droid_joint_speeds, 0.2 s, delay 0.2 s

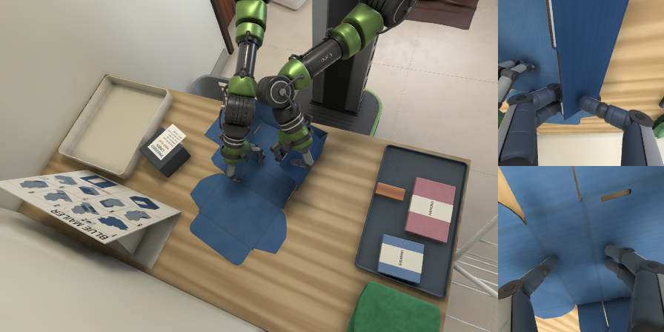R joints -16 15 62 -21 -42 -131, 597 -80 19, 3 17 -98, -95 31 3, 70, tips 0 -44 144, 12 43 145, -12 43 145. L joints -28 14 77 -43 -90 -66, 566 57 102, 28 -5 -96, 18 98 0, 2, tips 0 6 124, 12 -12 131, -12 -16 133. Torso joints 761. Base. Camera 856 230 884, -28 -33 -90, -43 88 -19

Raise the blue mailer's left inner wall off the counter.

[0.00, 0.00, 0.00, 0.00, 0.00, -0.01, 0.56, 0.000, 0.000, 0.000, 0.000, 0.000, 0.000, 0.000, 0.000, 0.000, 0.22, -0.05, 0.10, 0.11, 0.10, -0.20, 1.00, 0.000, 0.000, 0.000, 0.000, 0.000, 0.000, 0.000, 0.000, 0.000, 0.000, 0.000, 0.000, 0.00]
